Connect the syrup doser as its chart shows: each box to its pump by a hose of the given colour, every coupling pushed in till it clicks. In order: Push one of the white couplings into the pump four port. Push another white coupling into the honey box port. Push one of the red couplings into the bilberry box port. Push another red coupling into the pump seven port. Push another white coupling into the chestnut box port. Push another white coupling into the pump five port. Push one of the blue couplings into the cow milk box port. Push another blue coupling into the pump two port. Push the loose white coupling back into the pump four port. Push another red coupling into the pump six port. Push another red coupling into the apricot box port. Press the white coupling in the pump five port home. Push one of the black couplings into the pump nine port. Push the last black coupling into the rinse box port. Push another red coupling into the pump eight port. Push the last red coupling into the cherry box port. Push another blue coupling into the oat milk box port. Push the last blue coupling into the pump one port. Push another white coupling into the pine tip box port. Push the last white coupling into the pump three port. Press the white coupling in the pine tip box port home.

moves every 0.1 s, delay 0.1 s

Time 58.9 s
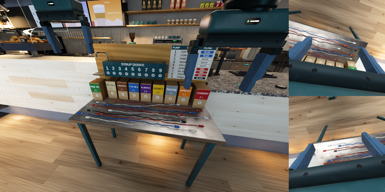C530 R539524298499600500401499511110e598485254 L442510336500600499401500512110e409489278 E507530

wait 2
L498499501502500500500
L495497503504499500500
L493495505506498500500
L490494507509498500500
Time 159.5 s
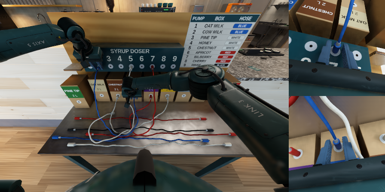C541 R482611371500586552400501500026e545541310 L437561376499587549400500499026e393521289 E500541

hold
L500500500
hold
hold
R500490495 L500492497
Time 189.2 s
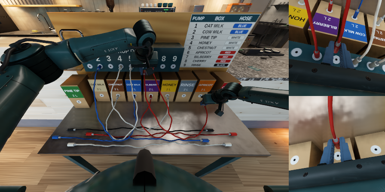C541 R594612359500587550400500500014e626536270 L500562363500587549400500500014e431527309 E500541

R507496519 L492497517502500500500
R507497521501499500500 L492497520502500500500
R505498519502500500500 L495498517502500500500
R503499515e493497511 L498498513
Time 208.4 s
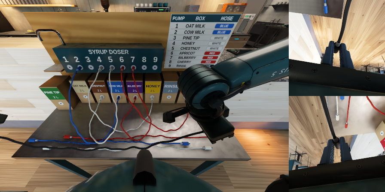C541 R551573289549587509482500598014e596502289 L370575286451587507485500401014e368541214 E500541

hold
hold
hold
hold
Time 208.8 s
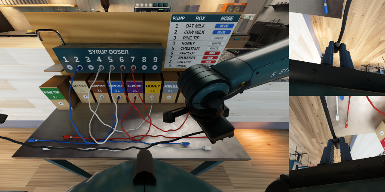C541 R552573289549587509482500598014e596502289 L370575286451587507485500401014e368541214 E500541

hold
hold
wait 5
R500496506500496500500 L507496505500504500500
R500491514500492500500e503493493 L514491512500509500500
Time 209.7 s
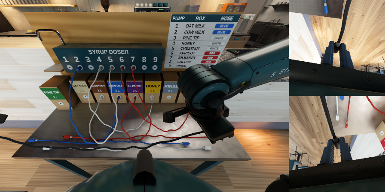C541 R552572290549587511479500598014e596502289 L371574287451587508483500401014e368541215 E500541

R501488521499488500500e504488489 L521486518500513500500
R500487525500485500500e506493490 L526482522500516500500
R500486528500484500500e508500493 L529481523500518500500
R500486528500483500500e509503495 L530481524500518500500
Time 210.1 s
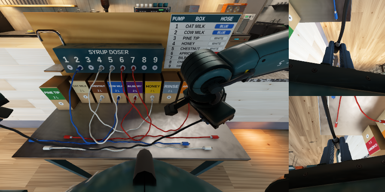C541 R551566300546587520460500591014e599500285 L381567296454587519461500408014e366540226 E500541

R499488528500483500500e508503496 L532481525500518500500
R497491527500483500500 L534481525500518499500
R496493526500483500500 L538482525500518499500
R496494524500483500500 L542483526500518500500
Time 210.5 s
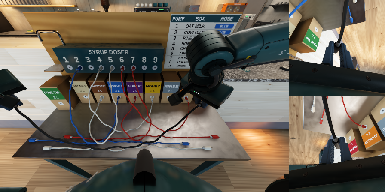C541 R550562312539587531437501578014e602502284 L397559307462587531437500422014e366538242 E500541

R496497523500483500500 L545485526500517500500
R494499522500483500500 L547487525501516499500
R493502521500483500500 L549490523501515499500e516486542
R493504520500482500500 L550492522500513500500e518478539
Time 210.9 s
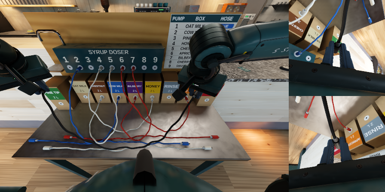C541 R548561322530587540419501559014e604505285 L417553317471587540420500440014e372533263 E500541

R493505520500483501500 L550493521500512500500e522472535
R492506519500483501500 L551494520500511499500e524469530
R491506519500483500500e505513504 L551495520501511499500e528471530
R491507519500483500500 L550495520501510500500e531479531
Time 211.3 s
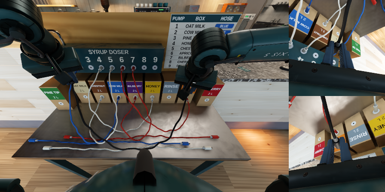C541 R544564331518587546407501536014e606510286 L439550327477587544411500455014e383520278 E500541

R491513521500483500500 L551495520500510500500e533486532
R492519522500483500500 L551495520500511499500e535489530
R492528523500484501500 L551495519500511499500
R493537523500486501500 L550496519501510499500
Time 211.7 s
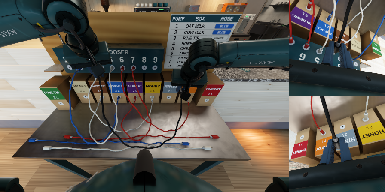C541 R540572341506587549401501511014e607516288 L461548335484587547405500469014e398515291 E500541

R495544522500490500500 L551496520501510500500
R497545519501494500500 L551495520500511500500
R498546516 L551495519500511499500
R499547514500499501500 L550495518501510499500
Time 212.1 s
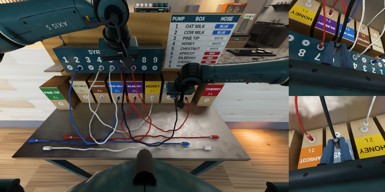C541 R539592349501587550400501501014e605526293 L484546344492587549401500484014e416512300 E500541

R499546513e490519511 L548495518501510500500
R500542512500500500500 L545496517500509500500
R500532509 L535497514500507499500
R500522505 L524497510501505499500
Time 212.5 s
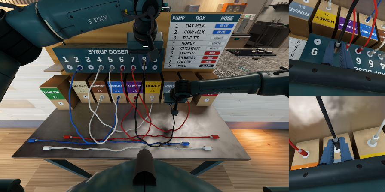C541 R539609355501587549400501500014e601534298 L503544351499587549400500497014e433511304 E500541

R500510502 L511498505501503500500
R500503501
L500500500
hold
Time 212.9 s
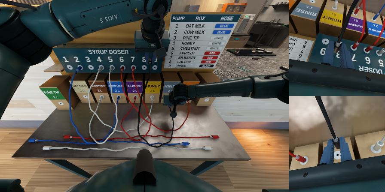C541 R539612356501587549400500500014e601536298 L506543352500587550400500500014e435511305 E500541

hold
hold
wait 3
R504498509501500500500
R508497517502500500500
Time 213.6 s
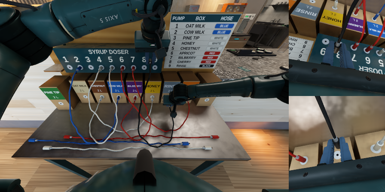C541 R539612357500587550400500500014e601536298 L506543352500587550400500500014e435511305 E500541

R508498520502500500500
R505499518
R502499515
R501499511
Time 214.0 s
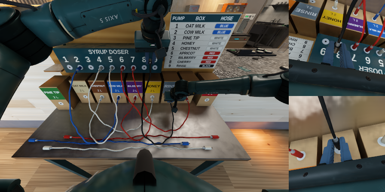C541 R542611365500586551400500500014e600536299 L506543352500587550400500500014e435511305 E500541

R500499509
R500499510501500500500
R501499513
R501499514
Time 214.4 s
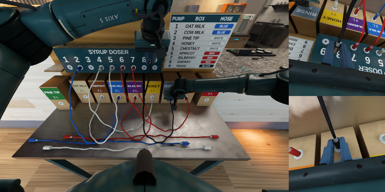C541 R542611368500586550400500500014e598536300 L506543352500587550400500500014e435511305 E500541

R501499513
hold
hold
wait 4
R501500503
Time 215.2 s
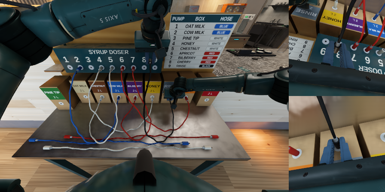C541 R542611369500587550400500500014e598536301 L506543352500586550400500500014e435511305 E500541

R501500498
R500500497
R500500497
hold
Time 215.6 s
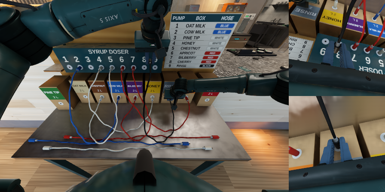C541 R542611368500585552400500500014e599537299 L506543352500587550400500500014e435511305 E500541

hold
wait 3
R500499500500500500500
hold
hold
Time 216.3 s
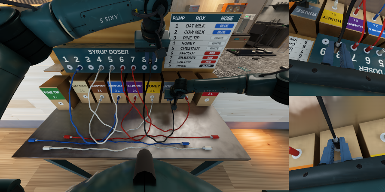C541 R542611368500585552400500500014e599537300 L506543352500587550400500500014e435511305 E500541

hold
R500500499500500500511
hold
R500500497
hold
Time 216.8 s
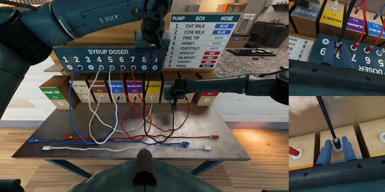C541 R542611368500585552400500500025e599537299 L506543352500587550400500500014e435511305 E500541

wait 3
R500500501
hold
hold
R500491495
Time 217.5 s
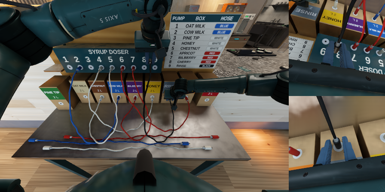C541 R542611368500585552400500500025e599537299 L506543352500587550400500500014e435511305 E500541

R501481488
R504476480500502500500
R507476471500503500500
R510479463500504500500 L504501500
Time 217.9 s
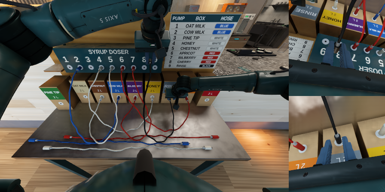C541 R543603361501585552400500502025e605532295 L506543352500587550400500500014e435511305 E500541

R513482458499506500500 L508502500
R517483456499507500500 L513503501
R522484456499509500500 L516505502
R529487461499512500500e523493472 L518509503
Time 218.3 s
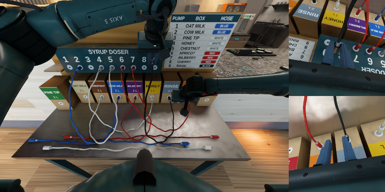C541 R550595342505586551401500510025e615529285 L511544353500587550400500500014e440512305 E500541

R536490467499515500500 L518513505
R541494477499517500500 L515517507
R544498485499518500500 L511520508
R544500489499518500500 L506522508
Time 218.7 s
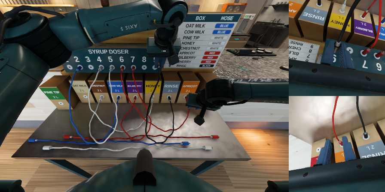C541 R566591330516586548405499533025e625529271 L518551355500587550400500500014e447515307 E500541

R543500491499517500500 L502520508
R542500492499517499500 L501517507
R539500492499516499500 L500514505
R530500494500513500500 L500511504
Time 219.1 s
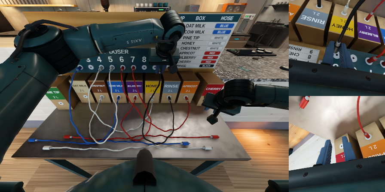C541 R584591326528587541417500556025e630533260 L519559358500587550400500500014e447519308 E500541

R520500496500509500500 L500508503
R511500498
L500501500
hold
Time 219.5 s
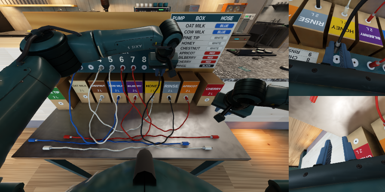C541 R592591324532587538424500564025e632535256 L519562359500587550400500500014e447520308 E500541

L500500500499500500500
hold
L500500500
hold
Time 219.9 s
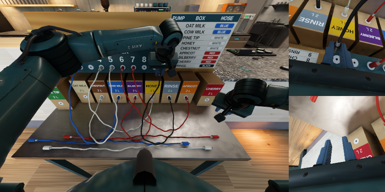C541 R592591324532587538423500564025e632535256 L519562359500587549400500500014e448520308 E500541

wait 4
L495499509501500500500
L491498518502501500500
L491498521502501500500
L493499519502500500500
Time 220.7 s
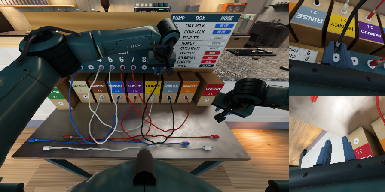C541 R592591324532587538423500564025e632535256 L516561364500586551400500501014e447521308 E500541

R500500500 L496499515
L499500512501500500500
L500500510
L500501511
